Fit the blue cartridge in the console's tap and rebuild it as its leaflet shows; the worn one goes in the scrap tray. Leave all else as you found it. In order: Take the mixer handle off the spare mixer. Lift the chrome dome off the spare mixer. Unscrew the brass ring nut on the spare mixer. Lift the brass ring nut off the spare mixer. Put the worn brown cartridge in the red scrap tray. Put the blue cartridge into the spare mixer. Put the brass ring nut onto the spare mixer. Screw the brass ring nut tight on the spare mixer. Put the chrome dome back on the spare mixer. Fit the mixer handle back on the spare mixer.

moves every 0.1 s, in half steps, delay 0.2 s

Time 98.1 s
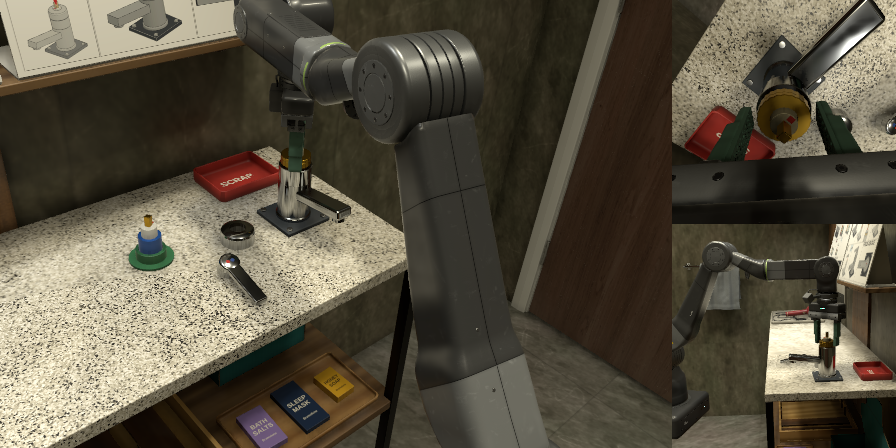C534 R494633494500600500497500400059e524562407

R501498498500498500460
R501498498500498500460
R501498498500500500460
hold
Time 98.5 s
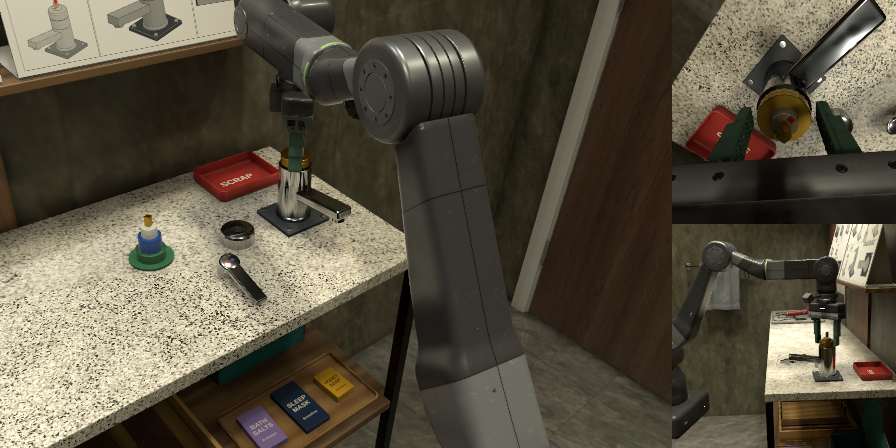C534 R494633494500600500498500400059e524562407

R501498498500500500490
R501498498500500500490
R501498498500492500490
R501498498500452500500
R501498498500408500500
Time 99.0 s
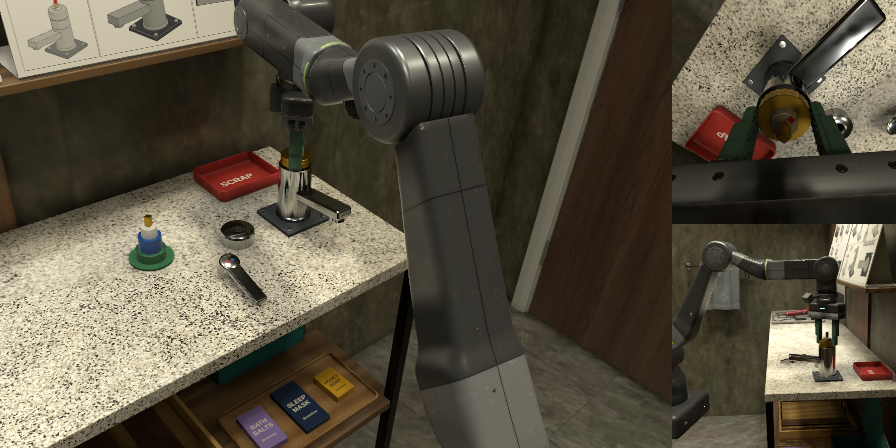C534 R494633494500600500499500400048e524562407

R501498498500388500500
R501498498500384500500
R501498498500384500500
R501498498500386500500
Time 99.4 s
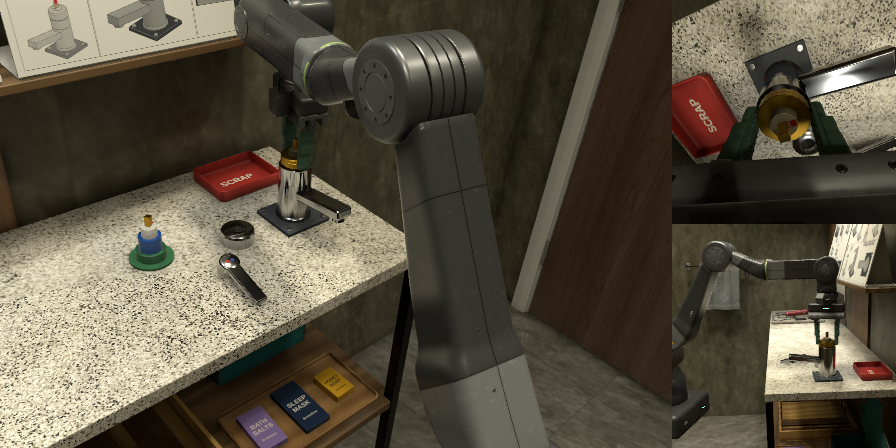C534 R494633494500600500562500422048e524562407

R501498498500386500500
R501498498500384500500
R502498496502384501500
R502498496502384501500
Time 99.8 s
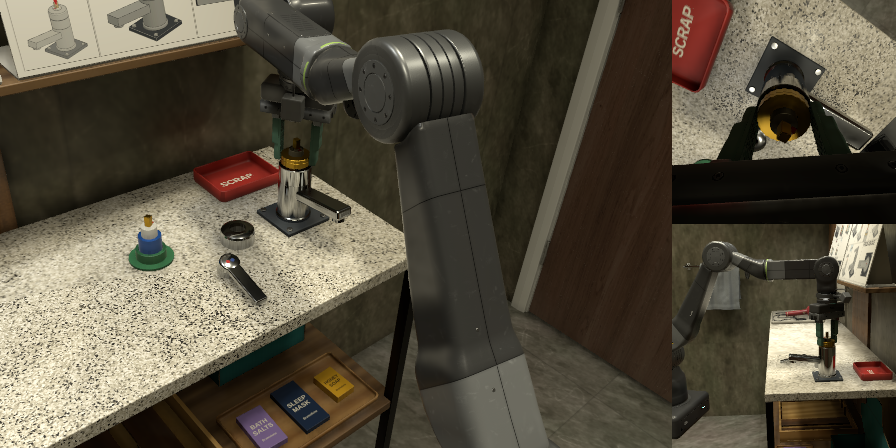C534 R494633494500600500600500498048e524562408

R502498496500384500500
R502498496501386498500
R502498496501386498500
R502498496501384498500
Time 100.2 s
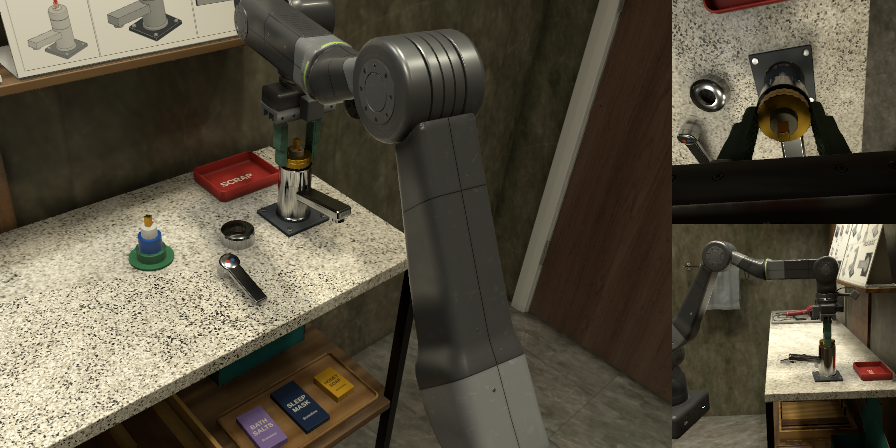C534 R494633494499600500565500576048e524562407

R503498499501384498500
R503498499503384499500
R503498499503384499500
R503498499503386499500
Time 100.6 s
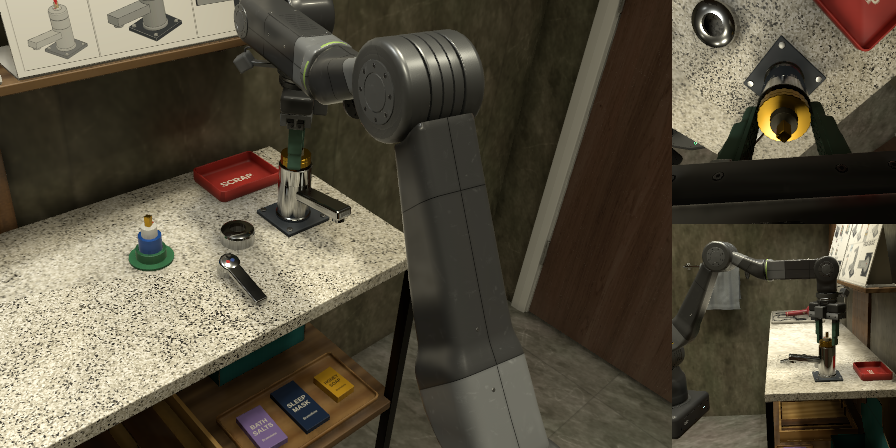C534 R494633494500600499483501598048e524562408

R503498499502386501500
R501498498502384501500
R501498498502384501500
R501498498502392501500
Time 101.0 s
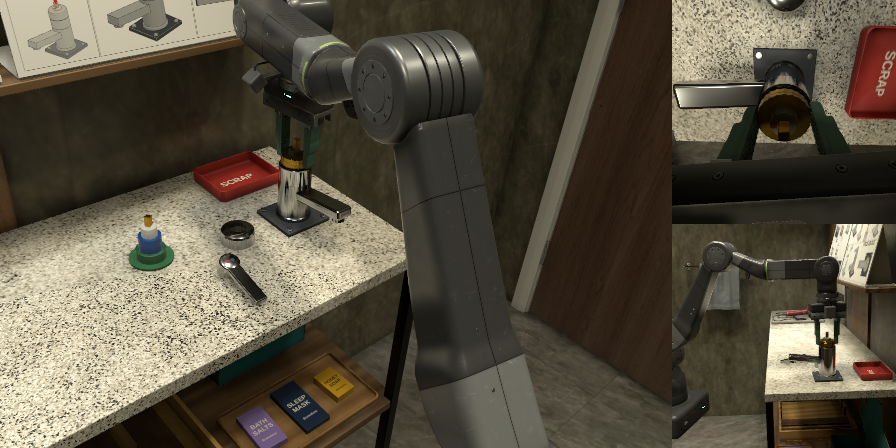C534 R494633494500600500413501550048e524562407

R501498498502434501500
R501498498500478500500
hold
hold
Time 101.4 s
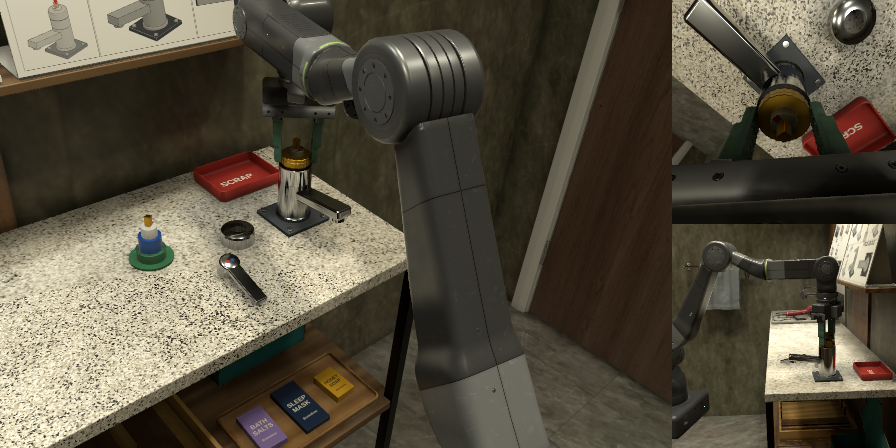C534 R494633494500600500401500489048e524562407

R501498498500500500511
hold
hold
hold
R501500498499508502500
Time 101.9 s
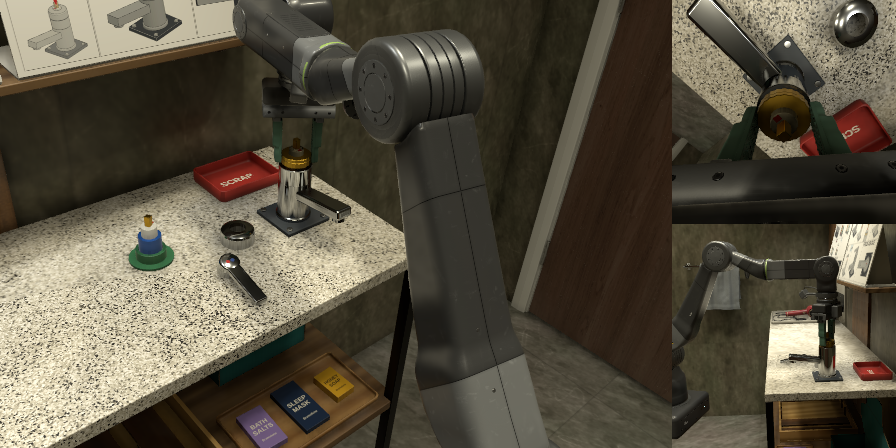C534 R494633494501600500401501489059e524562407

R501500498499548502500
R503498499500592500500
R501498498500612500500
R501498498500616500500
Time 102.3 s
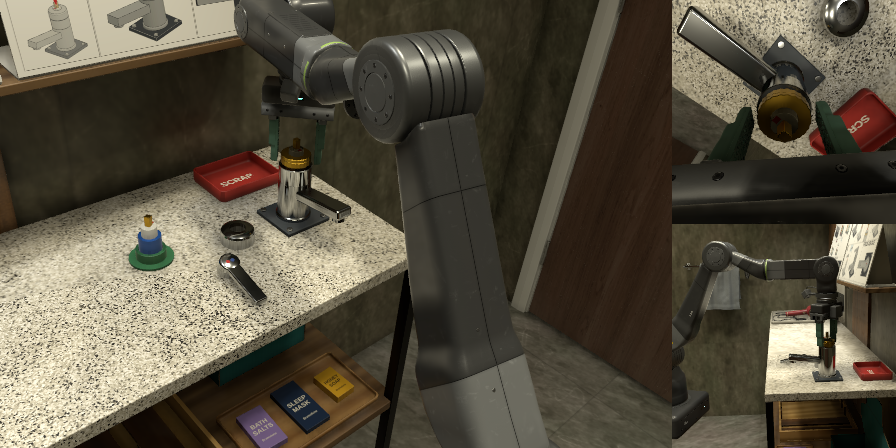C534 R494633494500600500403500525059e524562407

R501498498500616500500
R501498498500614500500
R501498498500614500500
R501498498500616500500
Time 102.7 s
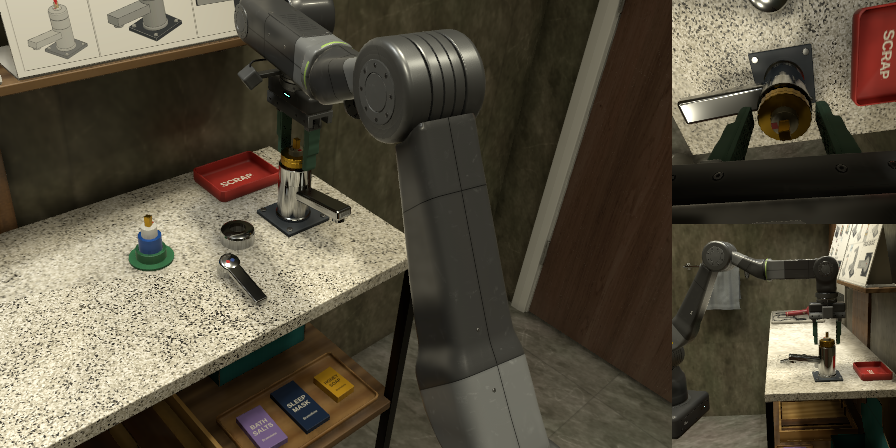C534 R494633494500600500458500591059e524562407

R501498498500616500500
R501498498500614500500
R501500498500614500500
R501500498499616502500
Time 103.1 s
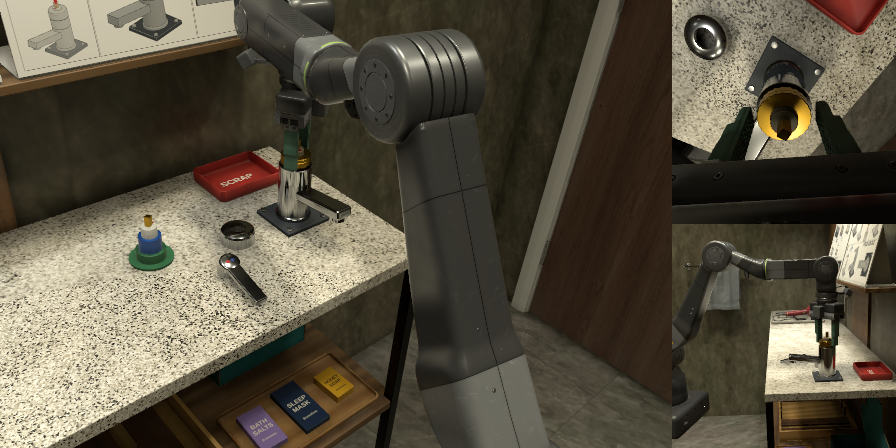C534 R494633494500600500543500590059e524562407

R501498498499616502500
R501498498500614500500
R501498498500614500500
R500498500500616500500
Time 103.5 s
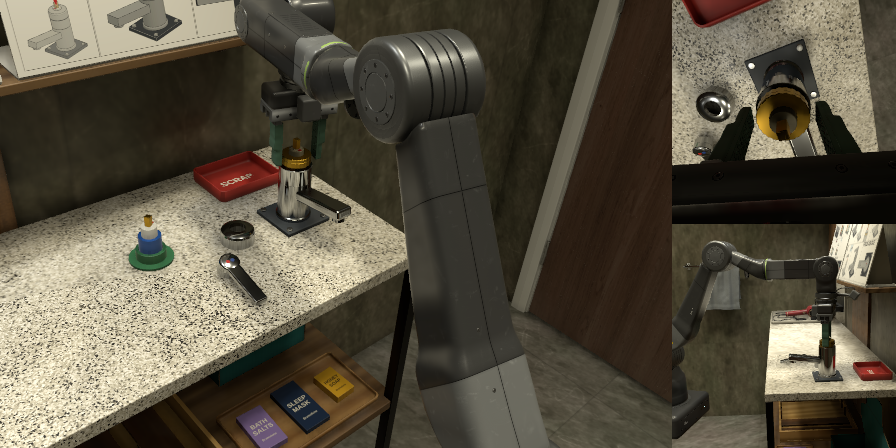C534 R494633494500600500597500524059e524562407

R501498498499616502500
R499500497499614502500
R501498498500614500500
R501498498500616500500
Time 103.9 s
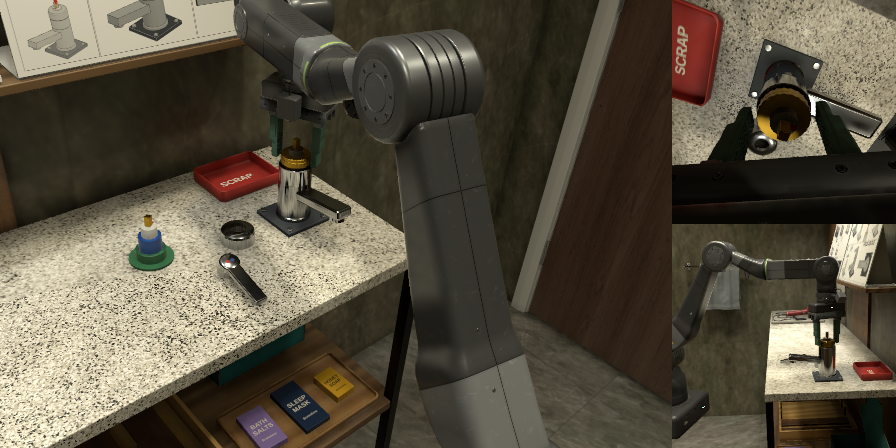C534 R494633494500600500581500441059e524562407

R501498498500616500500
R501498498500606500500
R501500498500566500500
hold
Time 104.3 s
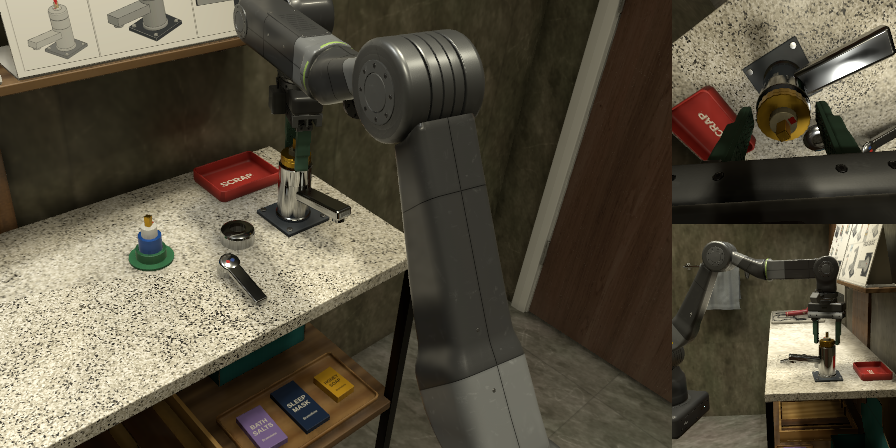C534 R494633494500600500508500400059e524562407

R501498498502504501500
hold
hold
R501498498500498500460
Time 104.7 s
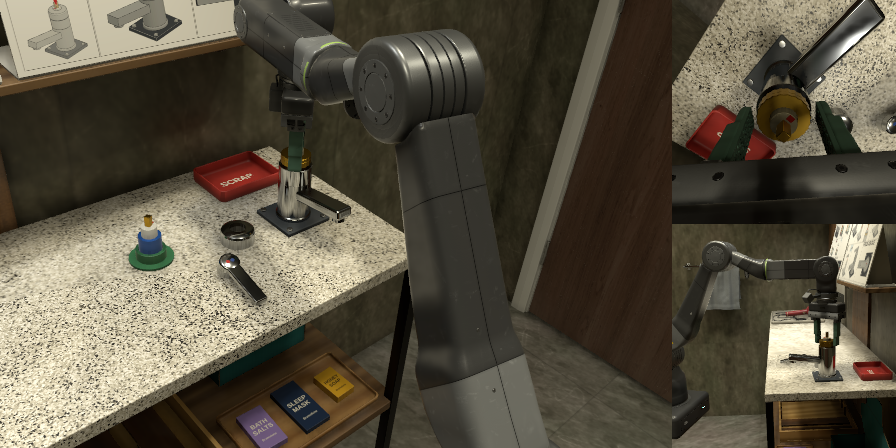C534 R494633494500600501497501400059e524562407

R501498498500498500460
R501498498500500500460
hold
hold
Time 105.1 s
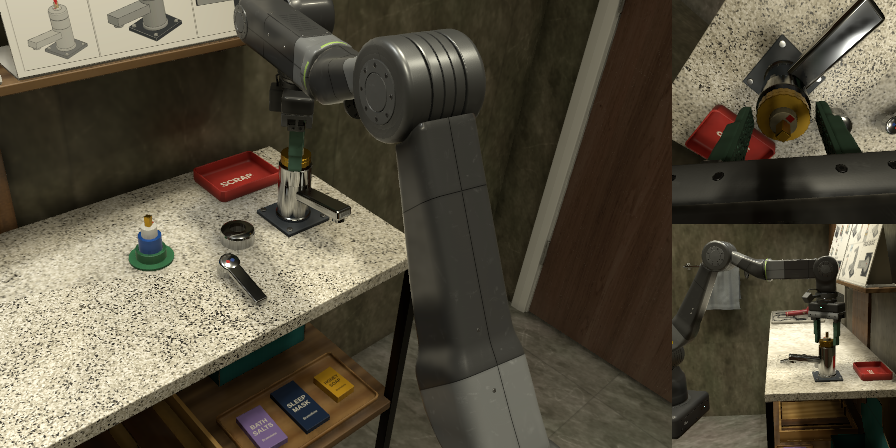C534 R494633494500600500498500400059e524562407

R501500498500500500490
R501500498500492500490
R501500498500452500490
R501500498500408500500
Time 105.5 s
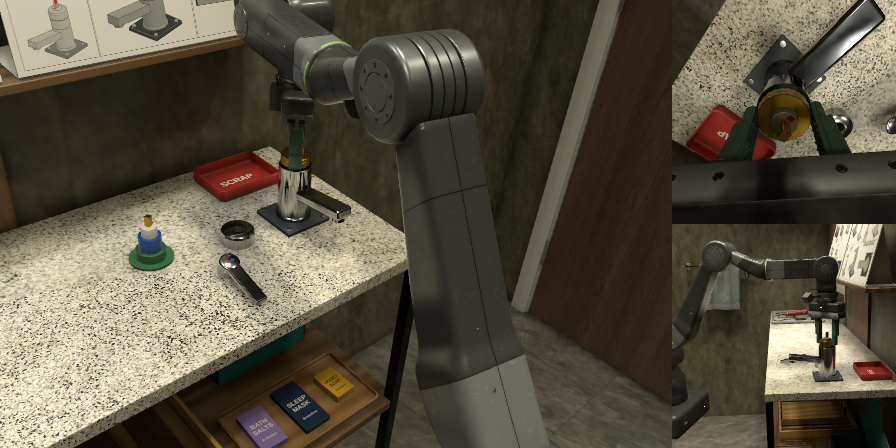C534 R494633494500600501500501400048e524562407

R501500498500388500500
R501500498500384500500
R501500498501384498500
R501500498501386498500
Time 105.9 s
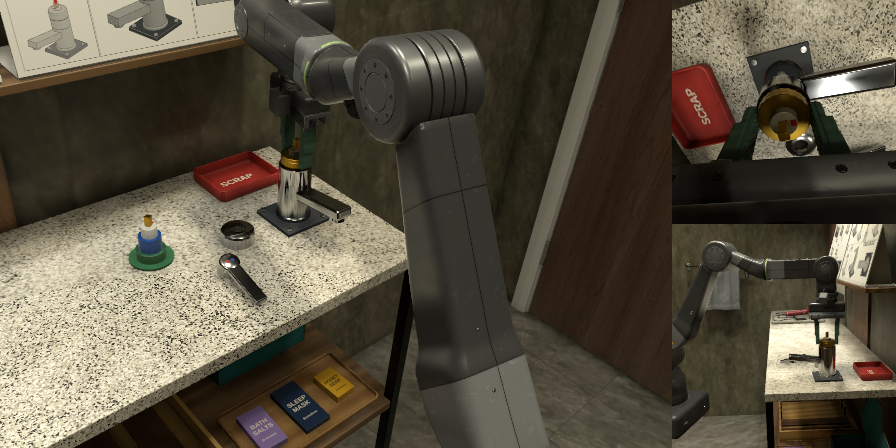C534 R494633494500600500571500429048e524562407

R501500498500386500500
R501500498500384500500
R501500498500384500500
R501500498500384500500
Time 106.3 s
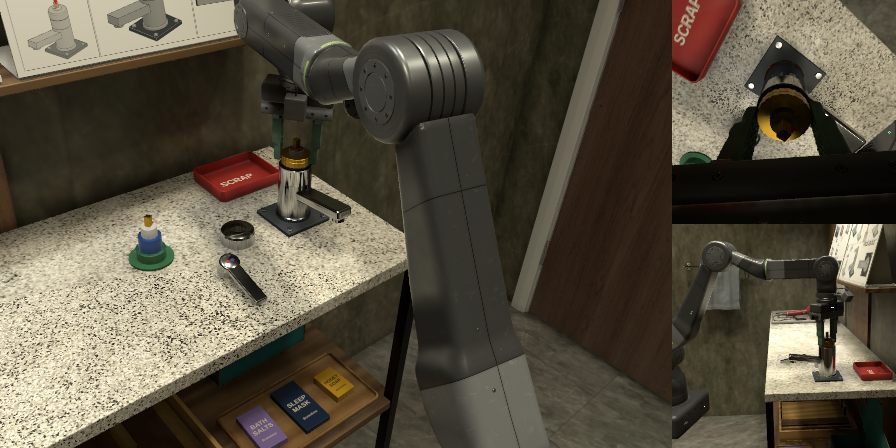C534 R494633494500600500600500509048e524562407

R501500498501384498500
R501500498501386498500
R501500498500386500500
R501500498500384500500
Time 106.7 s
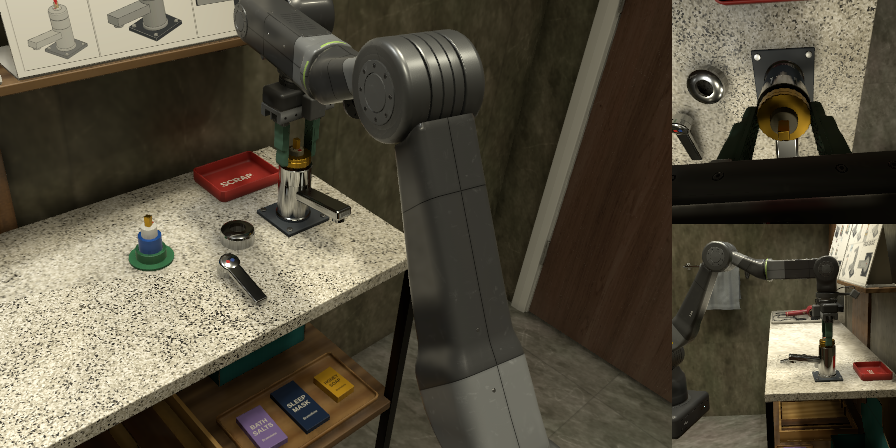C534 R494633494500600500557500582048e524562407

R501500498503384499500
R501500498502384501500
R501498498500384500500
R501498498503384499500
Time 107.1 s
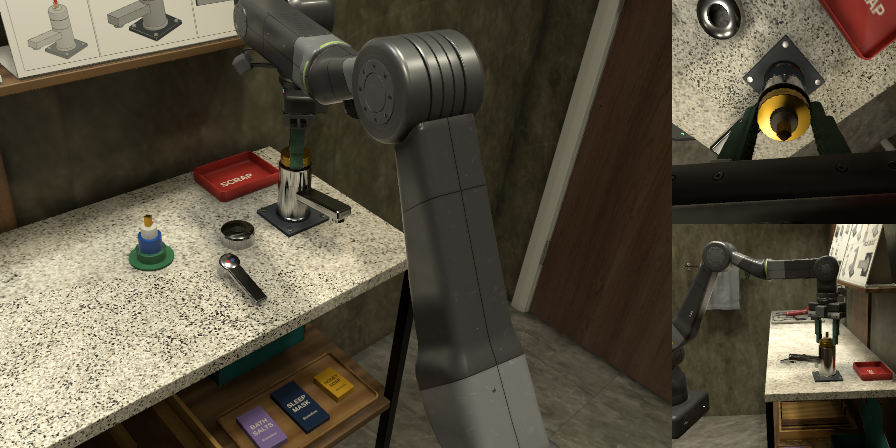C534 R494633494500600500472500596048e524562407

R501498498502386501500
R501498498500386500500
R501498498500384500500
R501498498502392501500
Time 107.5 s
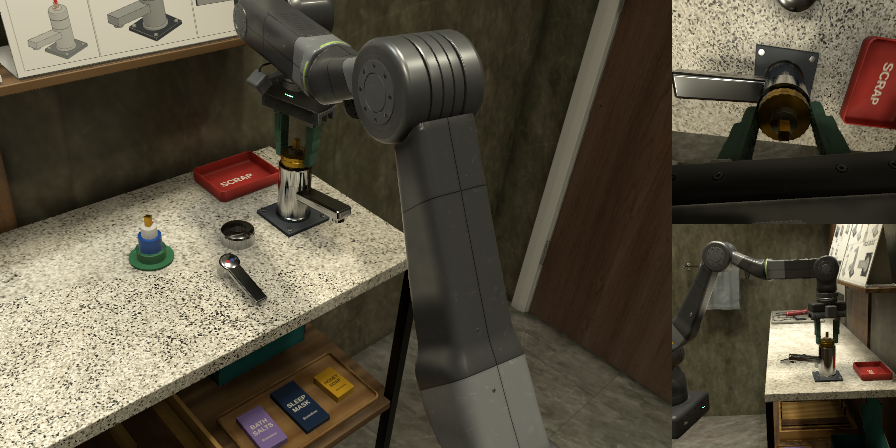C534 R494632494500600500408500540048e524562407

R501498498502434501500
R501500498500478500500
R501500498500496500500
hold
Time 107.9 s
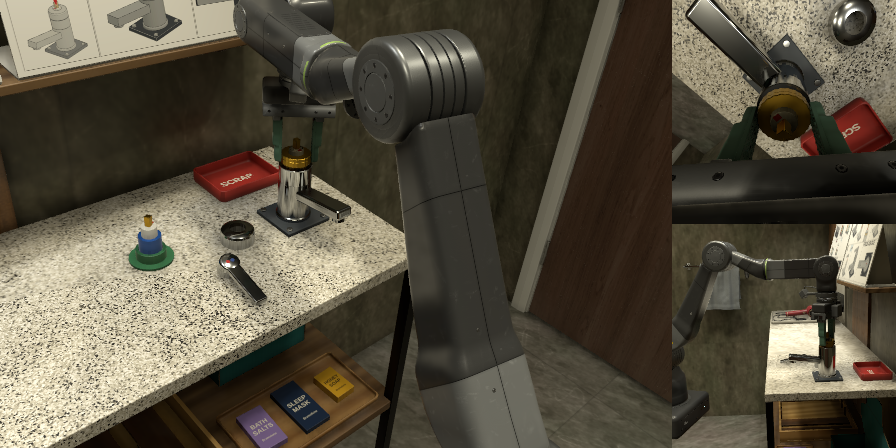C534 R494632494500600500401500489048e524562407

R501500498500500500511
hold
hold
hold
R501498498500508500500
